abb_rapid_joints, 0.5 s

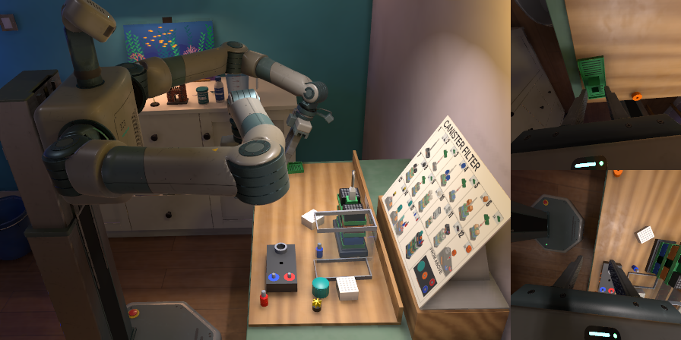R joints 98 23 -91 126 -83 87 13, 435 -40 991, 0 0 -100, 100 0 0, 63. L joints 84 51 -97 90 103 -96 -137, 538 361 867, -41 -3 -91, 9 -100 0, 41. Torso joints 695. Base. Camera 513 -1119 1720, -5 85 -52, 100 2 -5
T_ROB_R: MoveAbsJ [97.7,22.9,-91.3,126.0,-83.3,87.3,12.7], vmax, fine, tool0;
T_ROB_R: g_MoveTo 63.3;
T_ROB_L: MoveAbsJ [84.3,51.0,-97.3,89.5,102.8,-95.8,-136.7], vmax, fine, tool0;
T_ROB_L: g_MoveTo 41.5;
Set_torso [694.6];
Set_base [0.0,0.0,0.0];

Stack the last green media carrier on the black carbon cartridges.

T_ROB_R: MoveAbsJ [97.6,22.9,-91.3,126.0,-83.4,87.3,12.6], vmax, fine, tool0;
T_ROB_L: MoveAbsJ [83.1,50.3,-99.2,88.4,102.1,-92.9,-137.6], vmax, fine, tool0;
Set_base [0.1,0.0,0.0];
